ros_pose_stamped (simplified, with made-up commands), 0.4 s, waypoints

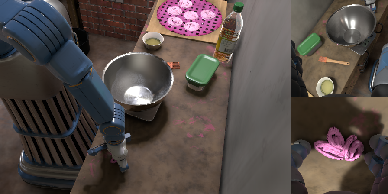R 427 -349 22, 0 1 -100, -50 86 1, 80, tips 0 -52 116, 15 50 118, -15 50 118. L 363 132 355, 45 -73 -51, -89 -39 -23, 115, tips 0 72 116, 15 -71 117, -15 -71 117. Camera 548 -742 858, -5 61 -79, 100 10 1
right_pose: {position: {x: 0.4266, y: -0.3489, z: 0.0220}, orientation: {x: 0.260, y: -0.966, z: -0.005, w: 0.000}}
right_gripper: {position: 0.0800}
right_thumb: {thumb_x: 0.0000, thumb_y: -0.0522, thumb_z: 0.1163}
right_index: {index_x: 0.0149, index_y: 0.0504, index_z: 0.1176}
right_middle: {middle_x: -0.0152, middle_y: 0.0505, middle_z: 0.1177}
left_pose: {position: {x: 0.3632, y: 0.1318, z: 0.3547}, orientation: {x: 0.694, y: -0.521, z: 0.463, w: 0.180}}
left_gripper: {position: 0.1146}
left_thumb: {thumb_x: 0.0000, thumb_y: 0.0720, thumb_z: 0.1156}
left_index: {index_x: 0.0152, index_y: -0.0707, index_z: 0.1173}
left_middle: {middle_x: -0.0152, middle_y: -0.0707, middle_z: 0.1173}

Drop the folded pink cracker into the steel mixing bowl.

right_pose: {position: {x: 0.4267, y: -0.3488, z: 0.0200}, orientation: {x: 0.260, y: -0.966, z: -0.005, w: 0.001}}
right_gripper: {position: 0.0544}
right_thumb: {thumb_x: 0.0000, thumb_y: -0.0382, thumb_z: 0.1092}
right_index: {index_x: 0.0149, index_y: 0.0356, index_z: 0.1104}
right_middle: {middle_x: -0.0152, middle_y: 0.0358, middle_z: 0.1106}
left_pose: {position: {x: 0.3637, y: 0.1319, z: 0.3537}, orientation: {x: 0.695, y: -0.520, z: 0.463, w: 0.180}}
